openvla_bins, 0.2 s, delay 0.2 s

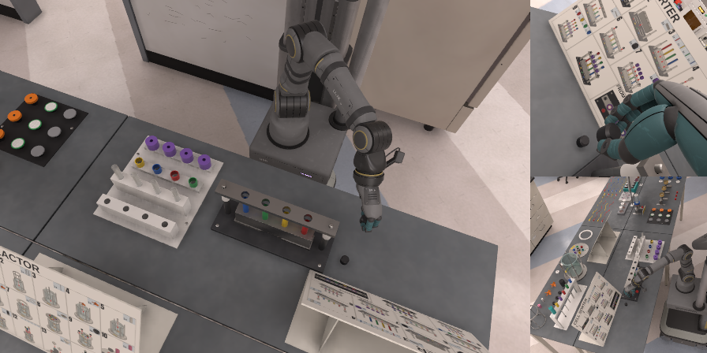R 240 103 896, -1 50 86, 5 86 -50, 15, tips 13 23 105, 20 50 105, 6 51 105. Base. Camera 990, 2 -50 -86

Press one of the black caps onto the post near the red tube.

110 131 125 127 132 134 0 128 128 128 128 128 128 128 128 128 128 128 128
